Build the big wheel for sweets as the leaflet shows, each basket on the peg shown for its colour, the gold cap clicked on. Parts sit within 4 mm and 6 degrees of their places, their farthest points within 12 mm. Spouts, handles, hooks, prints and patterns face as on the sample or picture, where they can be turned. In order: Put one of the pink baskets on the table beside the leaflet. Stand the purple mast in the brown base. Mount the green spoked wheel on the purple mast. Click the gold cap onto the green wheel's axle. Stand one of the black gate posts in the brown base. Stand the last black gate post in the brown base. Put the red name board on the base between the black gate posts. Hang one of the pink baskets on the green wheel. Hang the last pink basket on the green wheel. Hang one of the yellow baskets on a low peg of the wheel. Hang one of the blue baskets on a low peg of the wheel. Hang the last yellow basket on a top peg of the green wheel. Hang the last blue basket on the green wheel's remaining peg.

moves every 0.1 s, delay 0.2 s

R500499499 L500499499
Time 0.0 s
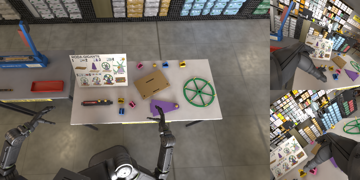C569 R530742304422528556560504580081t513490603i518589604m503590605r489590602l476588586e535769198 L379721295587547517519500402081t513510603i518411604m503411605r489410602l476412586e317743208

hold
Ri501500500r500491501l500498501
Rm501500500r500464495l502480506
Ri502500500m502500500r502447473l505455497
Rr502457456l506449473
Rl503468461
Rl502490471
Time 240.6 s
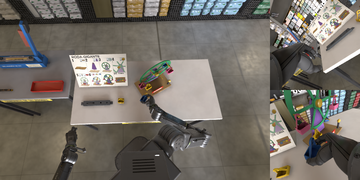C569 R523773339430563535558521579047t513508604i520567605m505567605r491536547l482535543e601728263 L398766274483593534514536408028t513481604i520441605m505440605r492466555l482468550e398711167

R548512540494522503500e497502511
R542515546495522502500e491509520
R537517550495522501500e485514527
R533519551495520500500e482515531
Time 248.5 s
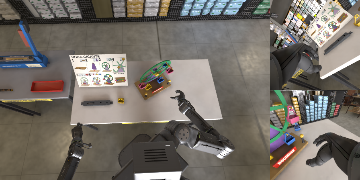C569 R582774349450578537570510571056t512505604i520573605m506574606r492534555l482532550e622712254 L411766284482593534514536408028t513481604i520441605m505440605r492466555l482468550e410711178

B497441500
B497438500
B496437500
B496436500
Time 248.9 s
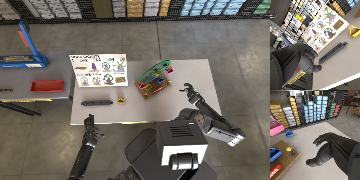C569 R602774365451578537570510571056t512505604i520573605m506574606r492534555l482532550e642712270 L431766300483593534514536408028t513481604i520441605m505440605r492466555l482468550e430710194

B496436500
B497438500
B497442500
B497446500
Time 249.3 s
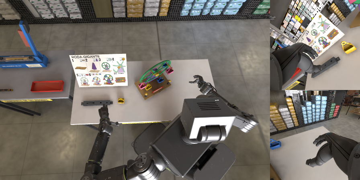C569 R625774383450578537570510571056t512505604i520573605m506574606r492534555l482532550e663712288 L453766318482593533514536408028t513481604i520441605m505440605r492466555l482468550e452710211

B497452500
B497458500
B498466499
B499474500
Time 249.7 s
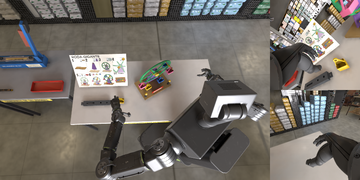C569 R642774397450578537570511571056t512505604i520573605m506574606r492534555l482532550e680712302 L470766332482593533514536408028t513481604i520441605m505440605r492466555l482468550e469710225

B499483500
R498498498500500500500 B499492500
hold
hold
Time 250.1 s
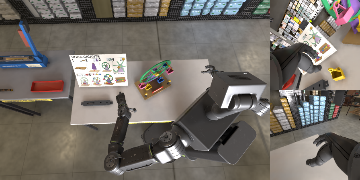C569 R648774402450578537570511571056t512505604i520573605m506574606r492534555l482532550e687712306 L477766338482593533514536408028t513481604i520441605m505440605r492466555l482468550e476710230

hold
hold
L501502500501496497500t500501500i500499500m500499500
L499505499502491494500t500507500i500493500m500493500
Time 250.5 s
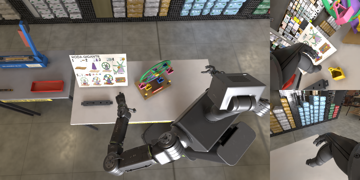C569 R647774402450578537570511571056t512505604i520573605m506574606r492534555l482532550e687712307 L476766337483593534514536408028t513481604i520441605m505440605r492466555l482468550e475710230

L497509497504487491500t500512500i500487500m500488500
L497511497505484489500t500514500i500486500m500486500
L497513497505482488500i500490500
L497513497505481487500
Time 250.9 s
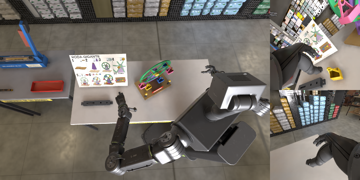C569 R648774402450578537570511571056t512505604i520573605m506574606r492534555l482532550e687712307 L475769336487593535529537412050t512491605i520429605m505429605r492466555l482468550e478714229

L497513497505481487500
L497513497505481487500t500501500
L497513497505481487500
L497513497505481488500
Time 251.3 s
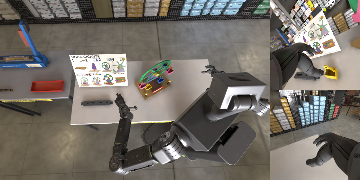C569 R648774402450578537570511571056t512505604i520573605m506574606r492534555l482532550e687712307 L475773336493592538553536423060t512497604i520424605m505425605r492466555l482468550e482721229

L497513497505481488500
L497513497505481487500e513516502
L497514497505481487500e512515502
L497513497506481487500e513514503
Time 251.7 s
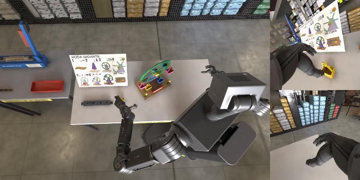C569 R648774402450578537570511571056t512505604i520573605m506574606r492534555l482532550e687712307 L474778335498590543574530440060t512497604i520424605m505424605r492466555l482468550e487727229

L498513497505481487500
L497513497505481487500
L497514497505481487500
L497514497505481488500
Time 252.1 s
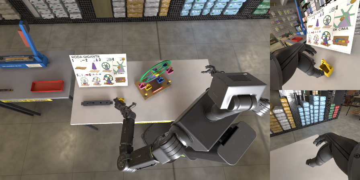C569 R648774402450578537570511571056t512505604i520573605m506574606r492534555l482532550e687712307 L473782334502587548589520460060t512497604i520424605m505424605r492466555l482468550e491732230

L497513497505481488500
L498513498505482488500
L498511498504484489500
L498509498503487491500
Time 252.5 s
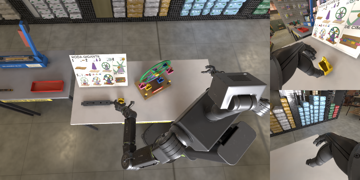C569 R648774402450578537570511571056t512505604i520573605m506574606r492534555l482532550e687712307 L472787334503584554598508482060t512497604i520424605m505424605r492466555l482468550e497737232

L499506499502492494500
hold
hold
hold
